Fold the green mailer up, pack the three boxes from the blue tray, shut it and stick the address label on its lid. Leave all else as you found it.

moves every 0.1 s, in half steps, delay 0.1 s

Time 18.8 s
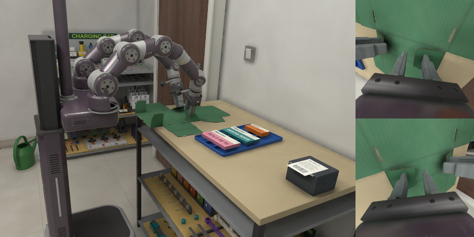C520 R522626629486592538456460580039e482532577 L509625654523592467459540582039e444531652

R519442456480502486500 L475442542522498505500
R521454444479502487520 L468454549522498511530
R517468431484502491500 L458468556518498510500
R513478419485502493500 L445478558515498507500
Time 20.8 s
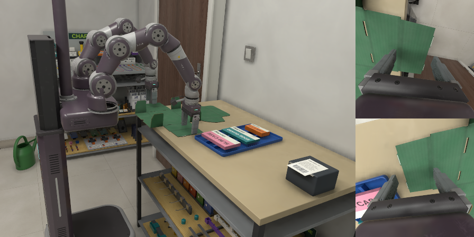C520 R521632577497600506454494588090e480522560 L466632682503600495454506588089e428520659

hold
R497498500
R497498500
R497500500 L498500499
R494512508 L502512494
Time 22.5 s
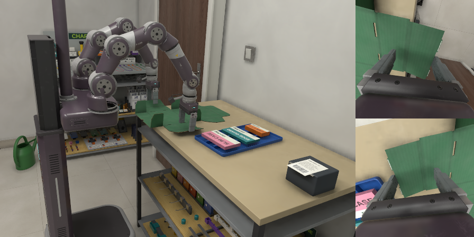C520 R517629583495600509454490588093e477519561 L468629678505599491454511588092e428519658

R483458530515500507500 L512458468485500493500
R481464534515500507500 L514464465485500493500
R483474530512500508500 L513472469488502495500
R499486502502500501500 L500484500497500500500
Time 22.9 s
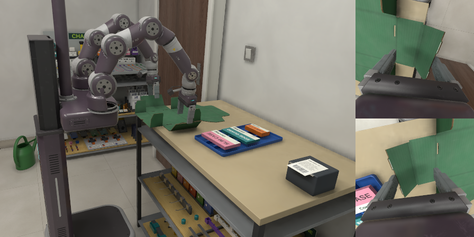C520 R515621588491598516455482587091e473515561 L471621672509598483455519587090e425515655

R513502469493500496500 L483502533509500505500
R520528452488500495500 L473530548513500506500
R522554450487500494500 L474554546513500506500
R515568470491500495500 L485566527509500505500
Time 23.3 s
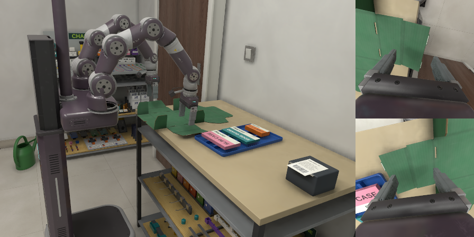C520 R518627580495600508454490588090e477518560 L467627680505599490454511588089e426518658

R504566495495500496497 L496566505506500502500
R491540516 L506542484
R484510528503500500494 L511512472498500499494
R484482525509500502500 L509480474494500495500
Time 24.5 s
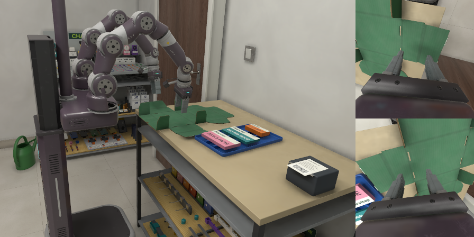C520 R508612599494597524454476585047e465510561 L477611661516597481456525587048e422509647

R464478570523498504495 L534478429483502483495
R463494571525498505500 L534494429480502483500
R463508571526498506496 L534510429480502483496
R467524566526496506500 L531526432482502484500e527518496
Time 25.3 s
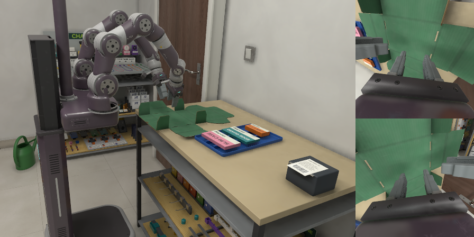C520 R500610616491591540453461579050e462511564 L485610645528591469462540583050e423508643

R546468400464504490510 L448470598529496525510
R546468415471504491500 L460468587527496518500
R538460437478504489500 L471458568522496511500
R527454450481502489500 L477454551520498507500
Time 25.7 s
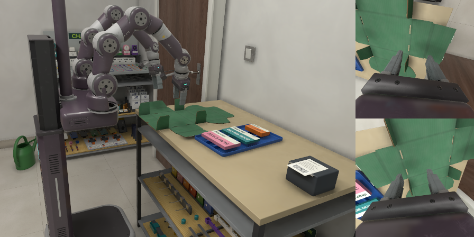C520 R510603599499598521453481586060e460506559 L477602662517598486456520587060e417504644

R514458462483496489510 L483458538522504505534
R486476488482468487500 L508476512523532504500
R457494516480438486500 L534494487525562505500
R439502535481422489500 L550504475526576504500
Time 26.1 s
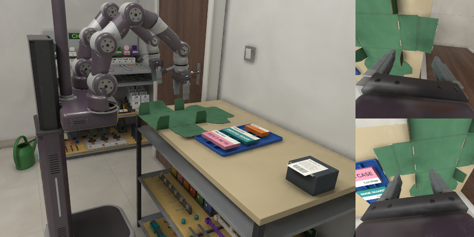C520 R507597596506599510433497574070e454503559 L478597666512599499477504597094e417503642

R428506541482422490522 L559506471524578502500
R420516548488426492500 L562518474516574503500
R416528555493428496500 L563532478509570505500
R415540559494430500500 L567546483505568507500
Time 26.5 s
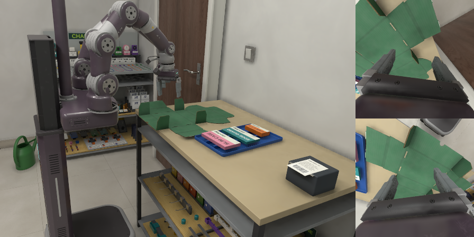C520 R491601606509600503404507526092e447502563 L492601660511599505533491594094e428509640

R414546564494432500500 L567554483505568507500
R417550561494432500500 L561558487505568507500
R422554552497434500500 L550558487503566505500
R436564538500450497500 L533562492502550504500
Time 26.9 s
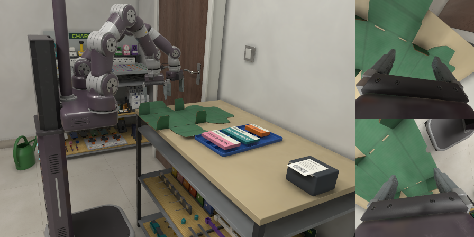C520 R473612618508600503403508475092e444506572 L506613658506600504576493565094e442522641

R450572525502468491500 L517566496499532504500
R457580516503476490500 L507570498499522504500
R464580511505480491500 L504568498499520504500
R479550506504488495500 L501542498499512502500
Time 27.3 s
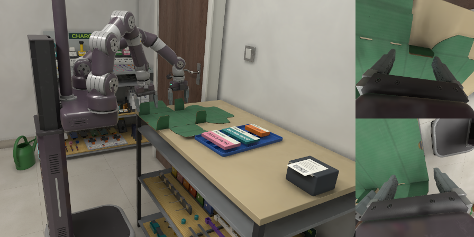C520 R464628622514599506412515456092e442514582 L508628657503600502588497548094e450533642

R492518501
L498498499500500500500
hold
hold
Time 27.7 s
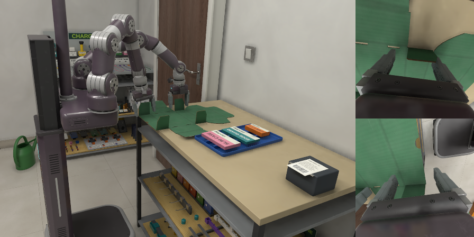C520 R463631622514599507413516454092e442515583 L508630657502600502589497546094e450535643

L521512476500496497500
L540524453500492497500
L530528462
L510522485
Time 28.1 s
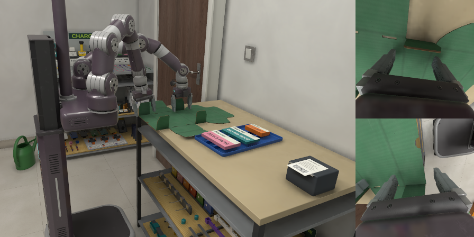C520 R463631622514599507412516454092e442515583 L514635651503600502587497549094e454540639

L498516499
R500494497 L497510500
R519470477499504504500 L495508503
R543440458498512512500 L488508508
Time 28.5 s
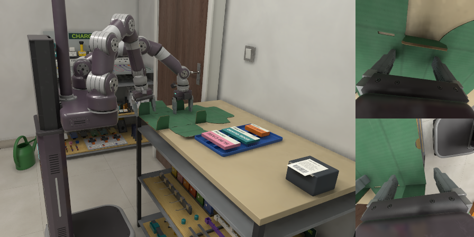C520 R465628621513599507412515455092e443513581 L514636651503600501587497550094e455542639

R558416460500532513500 L474508518
R561408468501552508500 L465508525
R568432463503560503500 L468508522
R577464450504560501500 L479504516
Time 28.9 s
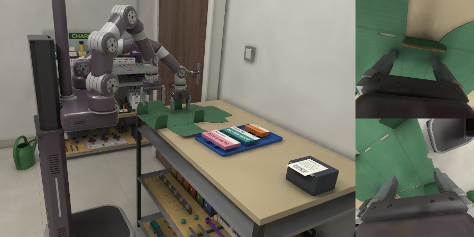C520 R479612613508600505401509487092e446505569 L510636654503600501587497550093e452538642

R585482441506558500500 L488486508
R587488435506558500500 L495460503501498498500
R585488431506558500500 L493428499501486496500
R584492427504558501500 L487412497502474494500
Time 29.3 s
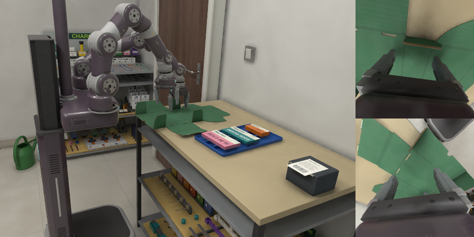C520 R498609600509599507405507529092e452504563 L508628655504600502584496554094e449532641

R586508421505566507500 L485410495502466494500
R587528419505576515500 L481420497501462493500
R584542419507582519500 L468444507500454494500
R572552428506576518500 L450470518497444495500
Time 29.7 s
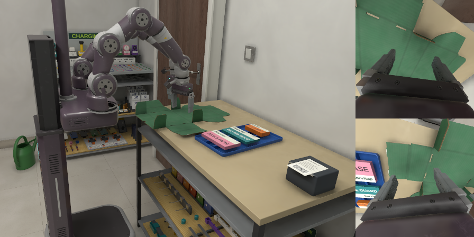C520 R516614584502600508433495574092e467510559 L504612655509599505565491575094e440519639

R546570450501548514500 L435480526495440496500
R518578476496518507500 L427482533495438496497
R502554491 L424486537494438495500
R497520497498500499500 L421492540493436496500
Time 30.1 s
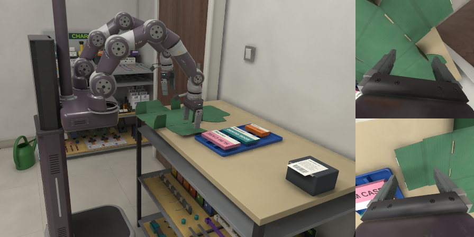C520 R523628577496600508451491587092e479520558 L490609661511599506525492597091e429511641

L416508549489430501500
L411528558482424506500
L417544561478420505500
L428554557479426506500
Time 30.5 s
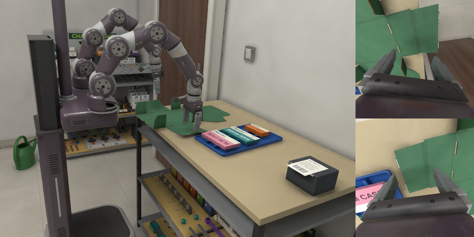C520 R523628577496600508451491587092e479520558 L472614673508600499470504595091e422509648

L453568539485454508500
L479574519494484508500
L493550505499498504500
hold
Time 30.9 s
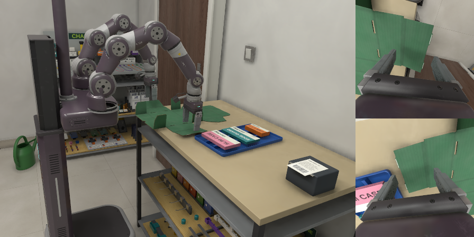C520 R523628577496600507451492587092e479520558 L466628678504600493451509587091e426517657

R498498499 L497500497500500500500
hold
R500502500 L498500499
R502520504497498500500 L501516493502498501500
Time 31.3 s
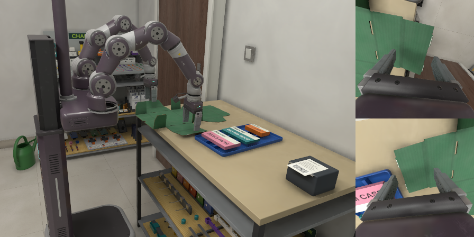C520 R523628577496600507451492587092e480520558 L466628678504600493451509586091e426517657

R503538508497494500500 L499530486503496503500
R502538510 L500530484
R498526509 L503524487
R491512511 L506512484498500499500
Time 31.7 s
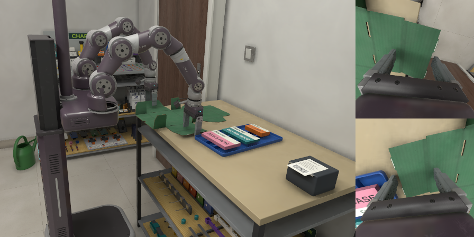C520 R523636579496600506449493585092e483525561 L466634675503600494449507586091e430520657

R488500514503500500500 L506502484497500497500
R491496511 L503496490
R496494505502500501497 L502496494
R495488506503500503500 L502494494497500497500
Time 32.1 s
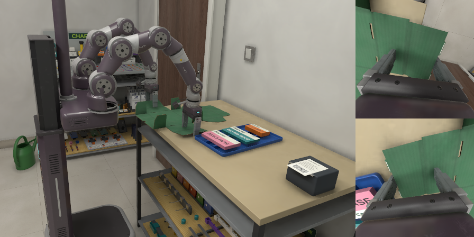C520 R522636580496600507449492585092e483525561 L467634673504600493449508586093e430520656

R492478509506500502500 L502488494495500496497
R490470512507500504500 L503478490493500496500
R489468517509500505500 L506472487491502495500
R486466520510500506500 L507468482491502495500
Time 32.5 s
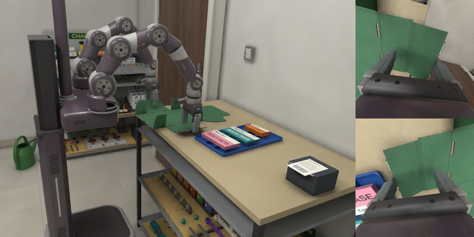C520 R522630582494599510449488585091e480522560 L468630672506599490449512585091e428518655

R482466524510500506500 L509466477490500494500
R481468528510500506500 L513466472488500495500
R484472525509500505500 L511468475493500496500
R498482499500500500500 L496482502502500501500
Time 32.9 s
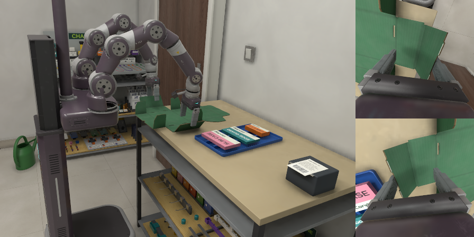C520 R518623587490598516450481584091e477518560 L471623668510598484449519584090e426514653

R516496469491500495500 L481498528509500505500
R525524453487500494500 L474524546512500508500
R525544453488498492500 L473542548512500508500
R516532469493500496500 L481532531
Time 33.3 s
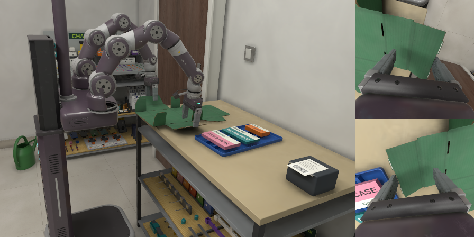C520 R523628579494599509449490585090e480521559 L466627675505599491449510585090e426516656

R506510487
L494500500
hold
hold
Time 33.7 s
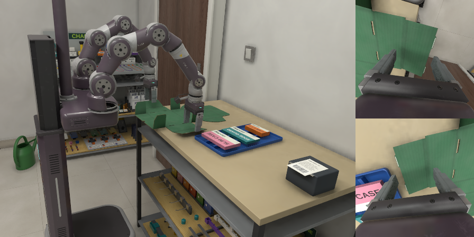C520 R524629577495600508449491586090e481521559 L465629677504600492449509585090e426517657

hold
R496528505500498497500 L500528497
R492550509500498497497 L500552494
R489538517502500501500 L503538487
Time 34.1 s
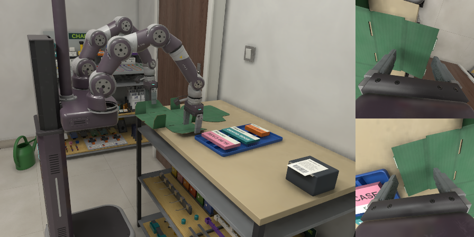C520 R523635579496600507448492585087e483525560 L465635676504600492449509585090e429521658

R486508520504500501496 L510508479497500497493
R485480521507500501500 L509480477495500496500
R482460524510500503489 L509460477494500495490
R478446529512500505500 L513446469491502492500
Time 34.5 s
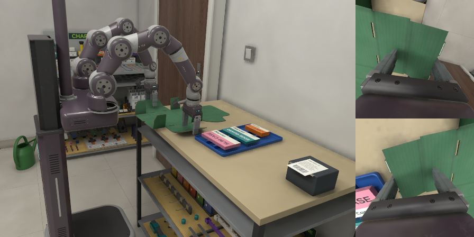C520 R522631582496599511449489585078e480522560 L467631673506599491449511585078e428518656

R473440538512500505487 L517440462489502491487
R473428548512498502500 L525428455492500491500
R465426557514498502491 L530426444493500489491
R462434557514500502500 L531434439492502488500
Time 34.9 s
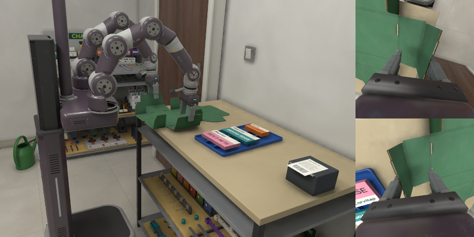C520 R516617592494598518448481584057e472514561 L473617664513598486450519585057e423510648

R462448557516500503491 L532446438490502487491
R462464563520498504500 L536464436486502486500
R461480567525498505495 L539480433483502483495
R459496570526498506500 L538496430482502482500
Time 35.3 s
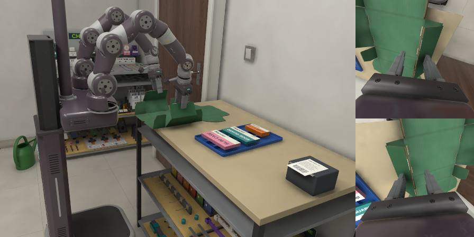C520 R507609605492595531449469580043e465510562 L481609650523595477454531583043e421507643

R459510567525496508496 L538510430482502482496
R461526564525496508500 L536526433482502482500
R470532551522498505505 L527530450485502484505
R496504502500500500500 L500504497498500499500
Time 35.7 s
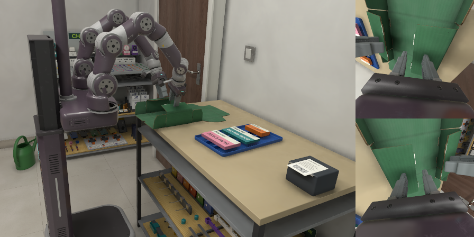C520 R499613618486588546449454572039e466513565 L489613637534588466460546579042e425511641

R527468450477504493511 L470470548517498514508
R547462414467504490500 L450462583526496522500
R555470402465504489510 L442470595528496526510
R550466417472504487500 L454466585526496519500
